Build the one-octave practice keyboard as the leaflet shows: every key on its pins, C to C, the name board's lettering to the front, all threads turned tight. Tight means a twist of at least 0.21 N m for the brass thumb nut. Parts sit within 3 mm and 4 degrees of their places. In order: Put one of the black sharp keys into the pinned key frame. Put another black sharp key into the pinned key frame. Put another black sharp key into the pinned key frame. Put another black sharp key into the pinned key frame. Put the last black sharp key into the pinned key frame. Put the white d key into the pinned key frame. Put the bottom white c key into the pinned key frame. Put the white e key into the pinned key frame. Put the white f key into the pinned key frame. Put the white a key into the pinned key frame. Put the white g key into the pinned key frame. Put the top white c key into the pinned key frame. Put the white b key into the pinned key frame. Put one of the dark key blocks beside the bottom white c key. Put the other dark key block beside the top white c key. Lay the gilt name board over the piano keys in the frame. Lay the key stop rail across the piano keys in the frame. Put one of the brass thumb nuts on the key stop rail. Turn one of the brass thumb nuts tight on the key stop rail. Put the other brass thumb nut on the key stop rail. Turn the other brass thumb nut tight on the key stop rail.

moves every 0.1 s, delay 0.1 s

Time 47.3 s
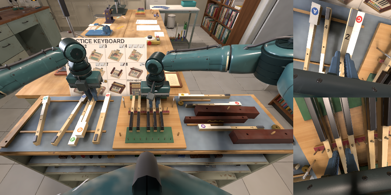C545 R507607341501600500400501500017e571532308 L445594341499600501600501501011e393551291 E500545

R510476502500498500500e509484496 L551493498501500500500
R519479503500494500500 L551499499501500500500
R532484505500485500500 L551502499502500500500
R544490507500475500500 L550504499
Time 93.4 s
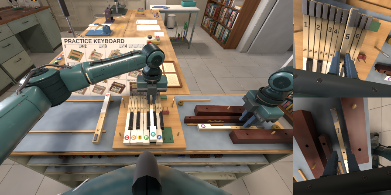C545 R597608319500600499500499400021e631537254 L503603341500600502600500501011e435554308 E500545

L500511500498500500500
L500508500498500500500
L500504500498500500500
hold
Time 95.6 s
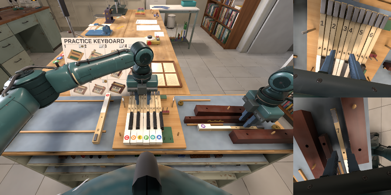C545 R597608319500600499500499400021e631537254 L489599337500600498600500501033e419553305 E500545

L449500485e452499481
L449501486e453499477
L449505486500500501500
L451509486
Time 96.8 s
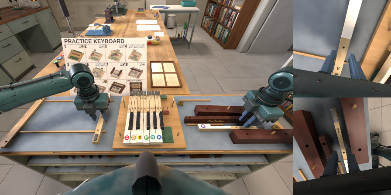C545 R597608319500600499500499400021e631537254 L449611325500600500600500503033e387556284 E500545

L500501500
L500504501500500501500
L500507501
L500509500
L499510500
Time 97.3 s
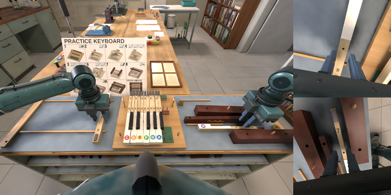C545 R597608319500600499500499400021e631537254 L449613325499600500600501503033e387557284 E500545

L499510500
L500506500
hold
hold
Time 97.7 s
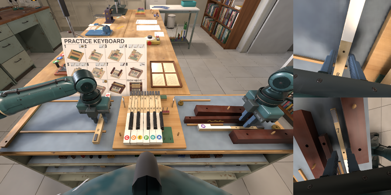C545 R597608319500600499500499400021e631537254 L449616325499600500600501503033e387558284 E500545

L500500500500500500467
hold
hold
hold
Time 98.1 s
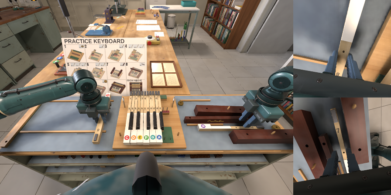C545 R597608319500600499500499400021e631537254 L449616325499600500600501503022e387558284 E500545

hold
hold
L500494500
L501486500
L505476501501495500500
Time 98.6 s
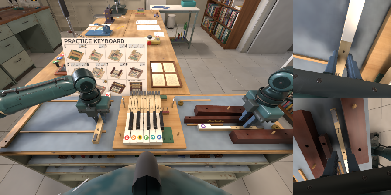C545 R597608319500600499500499400021e631537254 L449613325499600500600501503022e387557284 E500545

L511469502500488500500
L518470504500479500500
L524476505501471500500
L525483505501467500500
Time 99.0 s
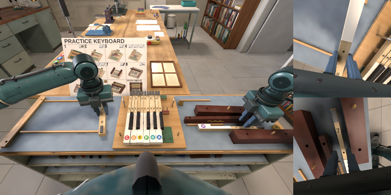C545 R597608319500600499500499400021e631537254 L457601327499600501594501533022e392554290 E500545

L523489505500466500500e518497515
L523493505501466499500e519497514
L524495505501466499500
L524496505501466499500
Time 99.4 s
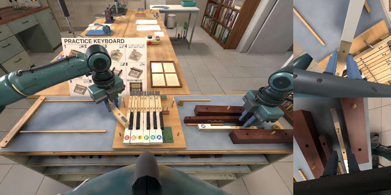C545 R597608319500600499500499400021e631537254 L467597329499600501565500576022e401554296 E500545

L524497505501466500500
L524498505501466500500
L523499505501467499500
L523500505501466499500
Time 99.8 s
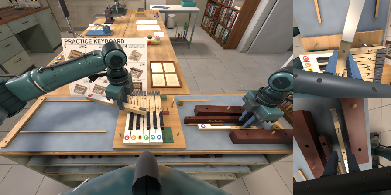C545 R597608319500600499500499400021e631537254 L477596332499600502519498598022e410555301 E500545

L524500505500466499500
L524499504500466499500
L524499505501466499500e521495508
L524500505501466499500e519489508
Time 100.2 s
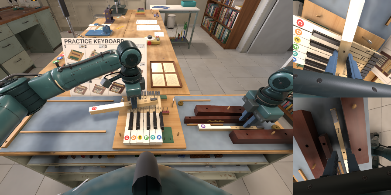C545 R597608319500600499500499400021e631537254 L488596334499600503467497594022e420556304 E500545

L524500505501466499500e522493507
L524500505501466499500e523500505
L524500505501466498500e523502504
L524500505501466498500
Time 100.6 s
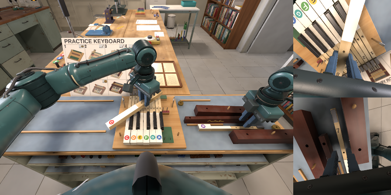C545 R597608319500600499500499400021e631537254 L499596336499600504424497564022e430554307 E500545

L524500505500466499500
L526501505500467499500
L530502506501468498500
L533503506501473499500
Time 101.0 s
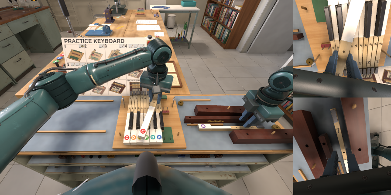C545 R597607319500600499500499400021e631537254 L511597339500600504402499518022e443555308 E500545

L532504506501481499500
L523506505501490499500
L512507503500496500500
L504505501
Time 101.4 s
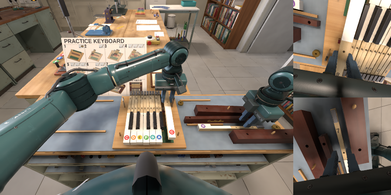C545 R597608319500600499500499400021e631537254 L521600341499600504400499499022e454555307 E500545

L501501500
hold
hold
R500503500 L500502500501500499500
R500506500 L501505500
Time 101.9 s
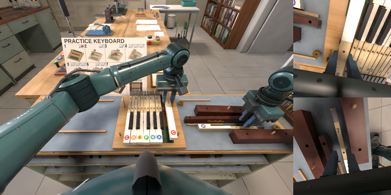C545 R597608319500600499500499400021e631537254 L521600341500600505400500499022e454556307 E500545

R500511500 L500507500
R500515500 L500509500
R500516499 L500511500
R500515500501500500500 L500512500
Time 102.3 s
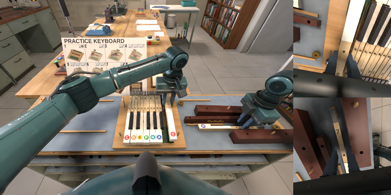C545 R597613319500600499500499400021e630538255 L521604341500600505400500499022e454558306 E500545

R500509500 L500511500498500500500
R500503500500500500479 L500510500496500500500
R500500499 L500509500
R500500498 L500507500
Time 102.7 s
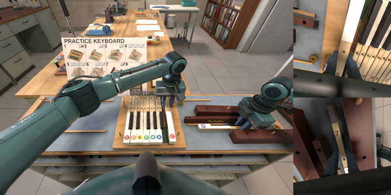C545 R597616319500600500500500400012e630539256 L521609341500600502400500499022e455560305 E500545

hold
hold
hold
R500497500 L500500500500500500510
R500494500 L500500500500500500506
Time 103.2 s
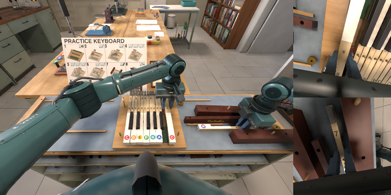C545 R597616318500600500500500400011e630539255 L521610341500600502400500499023e455560305 E500545

R500489500
R500486500
R499482500 L500495500
R499478501 L500490500
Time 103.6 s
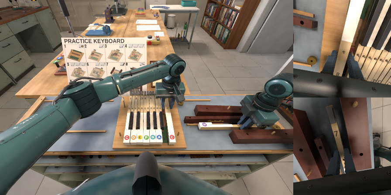C545 R597611318500600500500500400011e631538254 L521610341500600502400500499028e455560305 E500545

R497472501500499500500 L500482500e499488503
R491468502500497500500 L498478500
R475468507500489500500 L489480500
R459472512500480500500e490485528 L477486499
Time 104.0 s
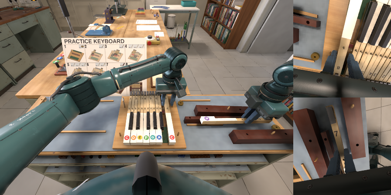C545 R594599319500600500505500400011e630535256 L521602341500600502400500499028e452556307 E500545

R451480514500472499500 L460490498
R448489515501467499500 L447494497
R448496514501466500500 L441498497
R448498515501466500500e474491539 L438499497
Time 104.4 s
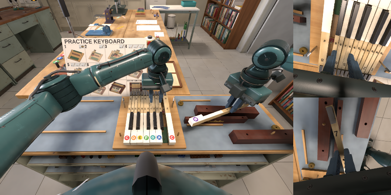C545 R572591325501600501548500412011e622530273 L502598340500600502400500499028e432558306 E500545

R448499515500466500500e470491539 L438500496e444501487
R448500515500466500500e468495537 L438500496
R447501515501465500500e465497535 L437501496
R447501515501465500500e462498533 L437501497
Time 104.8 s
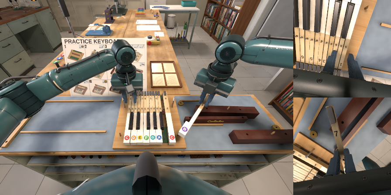C545 R549591332501600501586500448011e607527290 L474598338500600502400500499028e408558299 E500545

R447502515501467499500e459500531 L438500497
R448505515501471499500e457502528 L438500496499501501500
R454509513501479500500e461505522 L438500496
R463512510501488501500e468507516 L439500497499500500500
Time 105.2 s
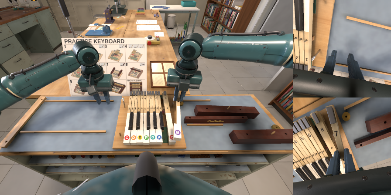C545 R526593338501600502600499493011e588528302 L446598337500600501400500500028e389557285 E500545

R478513506501495501500 L439500497
R491512503 L439499497
R498508501500500500500 L438500496
L438500496
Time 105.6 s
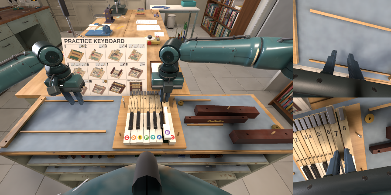C545 R517598341500600503600500501011e582531305 L419598335500600500400500500028e376553271 E500545

R500500500 L438500496
L439500497
L438501497499500501500e490489481
L439504497
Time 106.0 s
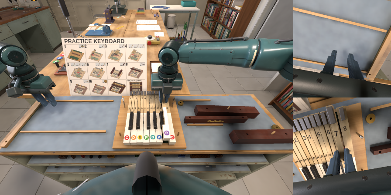C545 R517598341500600503600500501011e582531305 L392598333500600500400500500028e370549260 E500545

L440510497
L444519496
L458528497
L473534499
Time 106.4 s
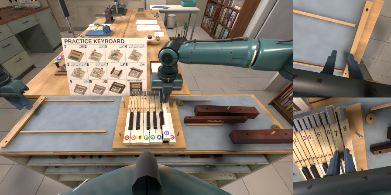C545 R517599341500600503600500501011e582531305 L366604331500600499400500500028e369549257 E500545

L487529500
L497519500
L501509500
hold
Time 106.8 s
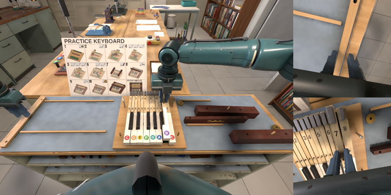C545 R517599341500600503600500501011e582531305 L361615331500600499400500500028e370552257 E500545

hold
hold
R500502501
R501505501501500500500
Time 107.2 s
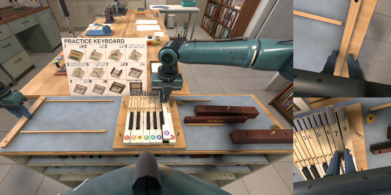C545 R517599341500600503600500501011e582531305 L361615331500600499400500500028e370552257 E500545

R501509500
R500511500
R500512500499500500500
R500513501498500500500
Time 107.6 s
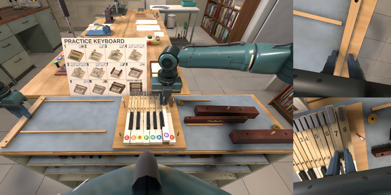C545 R517604341500600503600500501011e582533305 L361615331500600499400500500028e370552257 E500545

R500511501498500500500
R500508500498500500500
R500504500498500500500
hold
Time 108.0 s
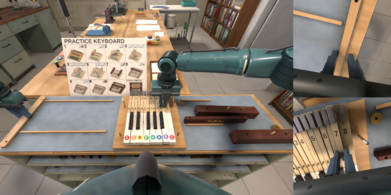C545 R517607341500600500600500501011e581536306 L361615331500600499400500500028e370552257 E500545

hold
R500501500500500500510
hold
hold
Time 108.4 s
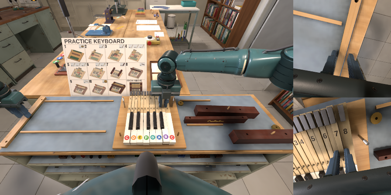C545 R517607341500600500600500501021e581536306 L361615331500600499400500500028e370552257 E500545

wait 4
R500498500
R500494500
R500488500
R501485499
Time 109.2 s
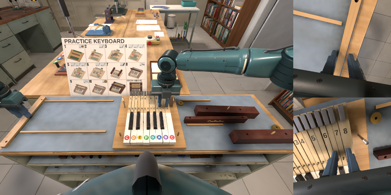C545 R517605341500600499600500501021e581535306 L361615331500600499400500500028e370552257 E500545

R509486497500501500500
R520490494500502500530e518490492
R533494490500505500500
R544496487500510500500
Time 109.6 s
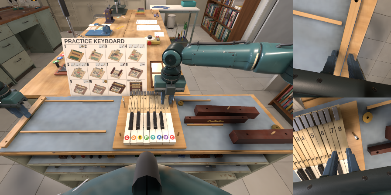C545 R523600339500600500600500498028e590531302 L361615331500600499400500500028e370552257 E500545

R552497485500517500500
R554498484500522500500
R555500483499526500500e541499466
R555501483499528500500e538499463
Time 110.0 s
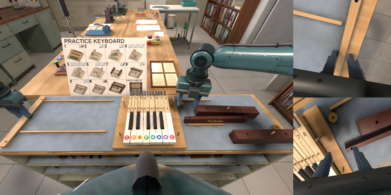C545 R546599333500600500596500471051e609531289 L361615331500600499400500500028e370552257 E500545

R555500483500528500500e536501459
R555500484499528500500
R555500484499528500500
R556500484499528499500
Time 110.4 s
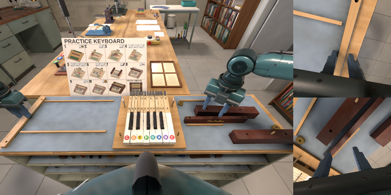C545 R571599325499600500574500433051e624533270 L361615331500600499400500500028e370552257 E500545

R556500483500528499500
R555500483500528500500
R555500483499528500500
R556501484499528500500
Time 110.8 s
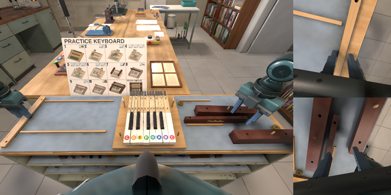C545 R596599318499600500539500408051e632537250 L361615331500600499400500500028e370552257 E500545

R556504484500524499500
R553506484500519499500
R545510487500512500500
R535515490500507500500
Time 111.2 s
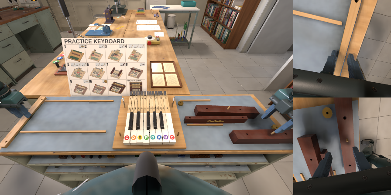C545 R620601311499600500505500400051e634540237 L361615331500600499400500500028e370552257 E500545

R520515494
R508512498
R502507499
hold
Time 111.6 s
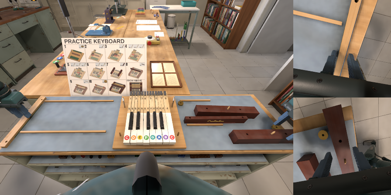C545 R627607308499600500501500400051e634541235 L361615331500600499400500500028e370552257 E500545

hold
hold
R499503500499500499500
R499506500
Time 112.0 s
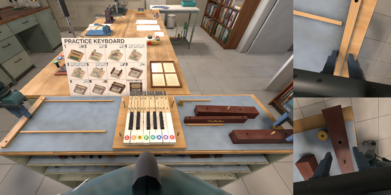C545 R627608308500600499502499400051e634541235 L361615331500600499400500500028e370552257 E500545

R499507500
R500507500
R500508500
R500507500
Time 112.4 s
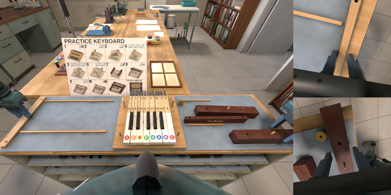C545 R627611308500600499502499400051e634541236 L361615331500600499400500500028e370552257 E500545

R500504500
hold
hold
R501500500500500500460
R501500500500500500460
